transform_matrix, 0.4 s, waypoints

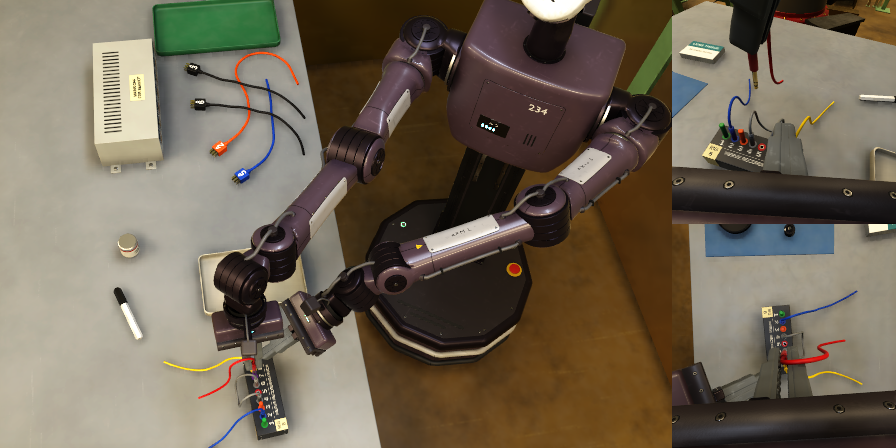R 776 -259 223, 25 19 -95, 61 -79 0, 6. L 724 -258 141, 68 -53 -51, -62 -79 0, 0. Camera 1154 -21 1481, -48 -15 -87, -40 91 6
right matrix: 0.751 0.612 0.249 0.776 0.581 -0.791 0.191 -0.259 0.314 0.001 -0.949 0.223; gripper: 0.006
left matrix: 0.399 -0.618 0.677 0.724 -0.319 -0.786 -0.530 -0.258 0.860 -0.004 -0.511 0.141; gripper: 0.000

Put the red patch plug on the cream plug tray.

right matrix: 0.749 0.618 0.241 0.776 0.588 -0.787 0.189 -0.259 0.306 0.000 -0.952 0.223; gripper: 0.000
left matrix: 0.398 -0.618 0.678 0.724 -0.318 -0.786 -0.530 -0.258 0.860 -0.005 -0.510 0.140
